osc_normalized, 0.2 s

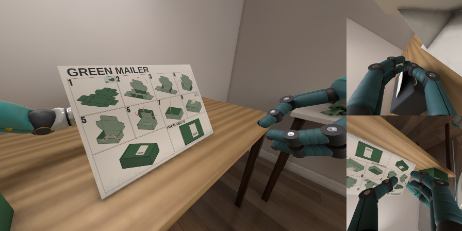R 396 -126 172, 14 80 -58, -98 5 -17, 26, tips 0 -22 146, 12 21 147, -12 21 147. L 628 258 111, 73 -68 -3, -36 -34 -87, 0, tips 0 6 145, 12 -7 146, -12 -8 146. Base. Head 8 23. Camera 200 13 271, 91 13 -39, 14 -99 0

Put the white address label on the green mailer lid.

[0.000, 0.000, 0.000, 0.000, 0.000, 0.000, 0.59, 0.000, 0.000, 0.000, 0.000, 0.000, 0.000, 0.000, 0.000, 0.000, -0.010, 0.004, 0.116, 0.000, 0.000, 0.000, 1.00, 0.000, 0.000, 0.000, 0.000, 0.000, 0.000, 0.000, -0.006, 0.008, 0.000, 0.000, 0.000, 0.000, 0.000]
